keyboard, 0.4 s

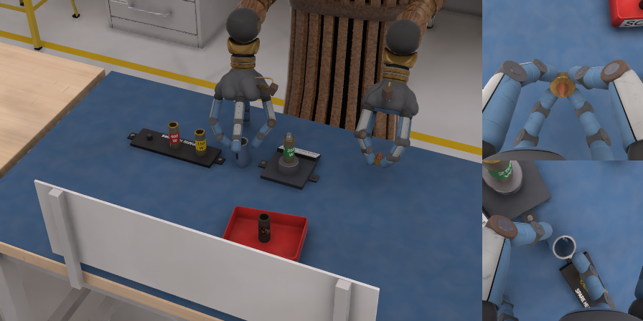R -33 1236 1528, -4 90 -44, -100 0 9, 47, tips 0 -33 179, 146 0 158, 0 33 179, -146 0 158. L 280 1191 1397, -21 77 -60, -84 -46 -29, 27, tips 0 24 178, 24 1 178, 0 -23 177, -23 0 178. Camera 1307, -2 65 76, 100 3 0

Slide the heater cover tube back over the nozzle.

R> x18 thumb 0 11 0 middle 0 -12 0 L> x15
